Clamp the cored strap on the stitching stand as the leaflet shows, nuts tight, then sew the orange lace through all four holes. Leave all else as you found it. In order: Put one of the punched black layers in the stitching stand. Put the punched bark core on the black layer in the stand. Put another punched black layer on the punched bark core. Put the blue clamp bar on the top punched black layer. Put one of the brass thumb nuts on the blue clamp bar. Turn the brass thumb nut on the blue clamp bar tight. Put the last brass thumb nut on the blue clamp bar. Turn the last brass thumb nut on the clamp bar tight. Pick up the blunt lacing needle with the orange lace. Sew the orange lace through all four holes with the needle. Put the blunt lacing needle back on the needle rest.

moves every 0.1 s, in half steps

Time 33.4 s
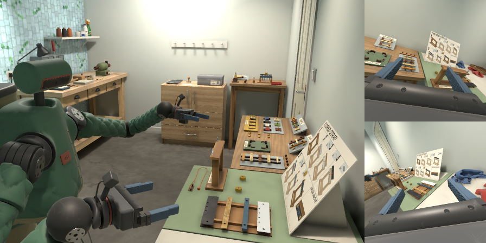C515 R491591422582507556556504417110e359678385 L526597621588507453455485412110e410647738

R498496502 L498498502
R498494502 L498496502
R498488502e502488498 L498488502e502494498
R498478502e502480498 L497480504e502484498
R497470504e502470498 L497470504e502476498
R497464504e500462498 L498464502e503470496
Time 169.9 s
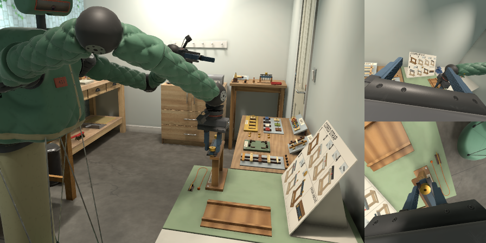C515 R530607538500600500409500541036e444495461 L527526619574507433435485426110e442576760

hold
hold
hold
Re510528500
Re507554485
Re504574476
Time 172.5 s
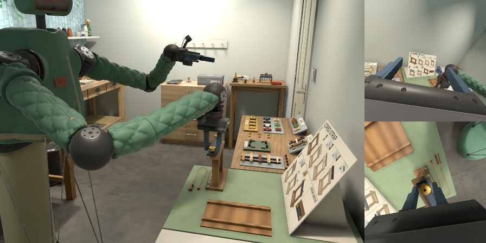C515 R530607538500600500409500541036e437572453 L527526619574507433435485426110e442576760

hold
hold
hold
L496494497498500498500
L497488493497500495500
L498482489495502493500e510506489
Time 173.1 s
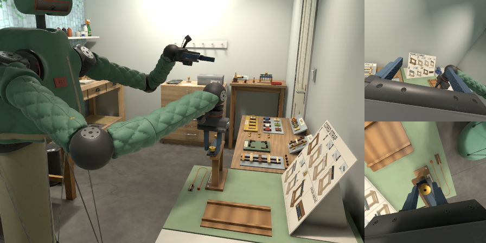C515 R530607538500600500409500541036e437572453 L527526618574506433434484426110e443577760

L498476488493504491500e512500488
L496470485490504488500e512504490
L493466481486506486500e515506484
L491460478487508484500e515508484
L488456474487510482500e519508481
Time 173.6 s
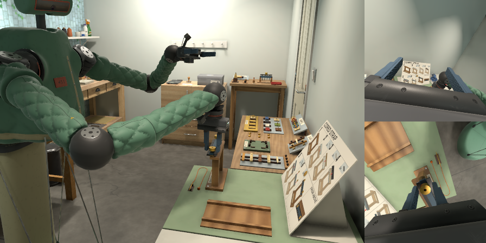C515 R530607538500600500409500541036e437572453 L527518614570490430429485431110e445576758

L481454470485514479500e519508481
L473454465484516475500e519508481
L468454462486520473500e522506479
L460458459488524474500e522506479
L453464456490526474500e524506478
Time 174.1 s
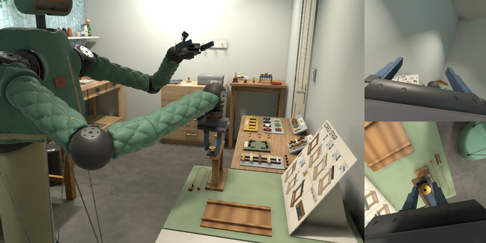C515 R530607538500600500409500541036e437572453 L521508606556469423418493443110e449577754

L443472450494530473500e524508478
L436482449499534471500e527504472
L430494446505536472500
L426510443511538471500
L424524445517538472500e528506468
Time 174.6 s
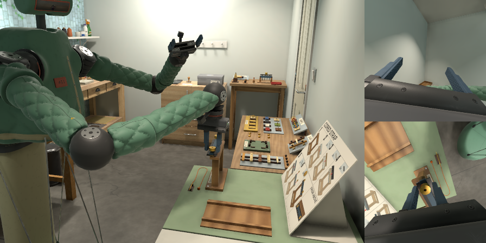C515 R530607538500600500409500541036e437572453 L504504591517459411405518474110e455576749

L426544445525538474500e528506468
L432560448530536477500e530502466
L435574451536534478500e530504468
L446588457542530479500e530502466
L460600463548524480500e530500466
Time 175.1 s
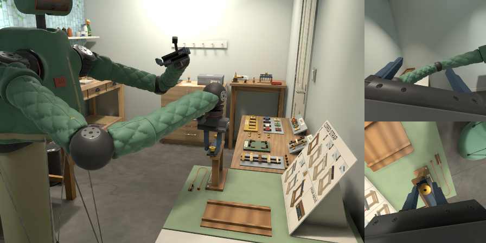C515 R530607538500600500409500541036e438572453 L487522578480487403409540513110e462576742

L470608471554520483500e530498466
L485610481558514483500e530494466
L500612490560508484500e530494466
L514612500560500484500e528496466
L527608511560494482500e526496468
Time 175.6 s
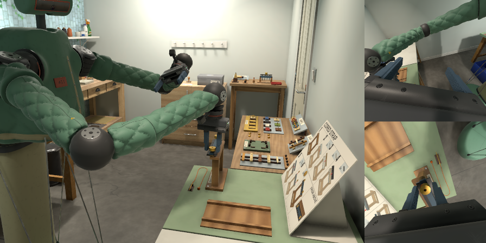C515 R530607538500600500409500541036e438572453 L485553574472540413418537544110e469574735

L536598518560490484500e526494468
L545588524558484483500e525492470
L550578531556480483500e526490468
L553566535552476482500e523492469
L555550537546474481500e521494471
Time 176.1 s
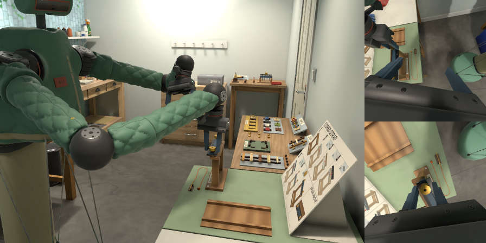C515 R530607538500600500409500541036e437571453 L498577581492581442415525547110e474571729

L554540539542474481500e521492473
L552530539539472482500e521492473
L547518536533474483500e519492473
L541512533529476483500e516496476
L537506533525476484500e514496478
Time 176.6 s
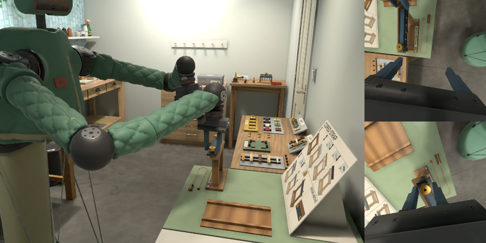C515 R530607538500600500409500541036e438572453 L512585592517595473409525533110e478568724

L532502528521478485500e511498482
L526498525516482487500e509500481
L519496519514484490500
L512496514511488494500
L507496507507492495500
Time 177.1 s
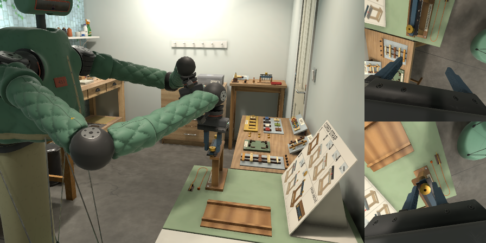C515 R530607538500600500409500541036e437571453 L519586598528595490407530522110e480566722

L502496502
L500496500500500498500
L498496500
hold
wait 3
L494494497
